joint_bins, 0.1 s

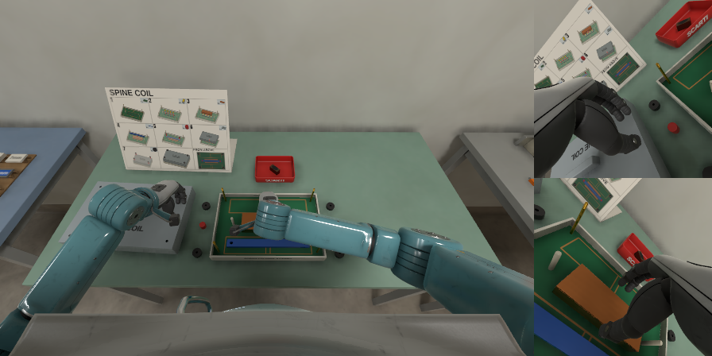R joints 38 12 -78 96 2 -86 77, 396 -2 72, -2 -4 -100, 100 0 -2, 67, tips 15 6 125, 24 88 126, 7 88 125. L joints -1 31 -15 123 13 -76 28, 396 253 127, 0 0 -100, -100 1 0, 34, tips 15 -22 124, 24 -71 125, 7 -71 125. Torso joints 460. Base. Head 0 53. Camera 101 0 668, 60 0 -80, 0 -100 0

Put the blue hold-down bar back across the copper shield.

125 138 129 142 127 125 128 159 128 133 128 128 124 128 128 123 128 127 122 122 134 118 122 132 90 128 128 128 128 128 128 128 128 128 128 128 128 128 128 128
